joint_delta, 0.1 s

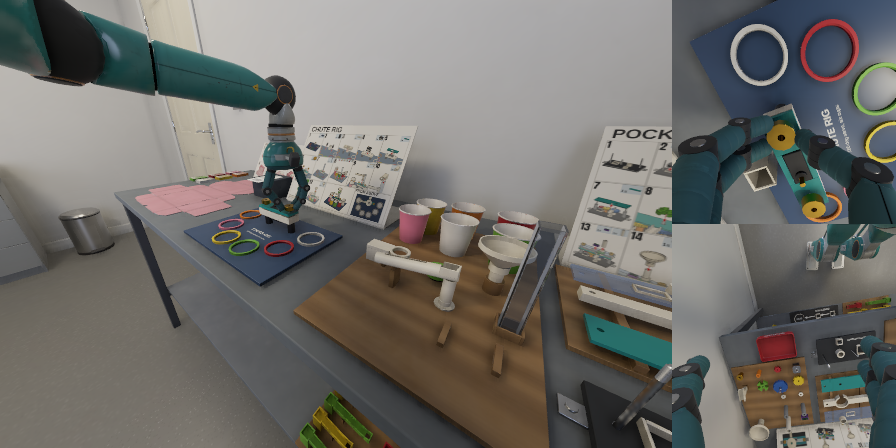R joints 99 103 -54 124 124 -106 -39, 285 -332 370, 0 0 -100, 0 100 0, 126, tips 0 -75 146, 12 74 147, -12 74 147. L joints 51 81 -46 77 -91 83 169, 456 530 88, 0 0 -100, -96 30 0, 18, tips 0 18 145, 12 -17 147, -12 -17 147. Torso joints 480. Base. Head 46 24. Camera 173 66 270, 64 66 -41, 72 -70 0

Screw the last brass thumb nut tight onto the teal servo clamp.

Ri500500500m500500500 L500500500500500500490484t500491496i500510497m500510497 B500500500
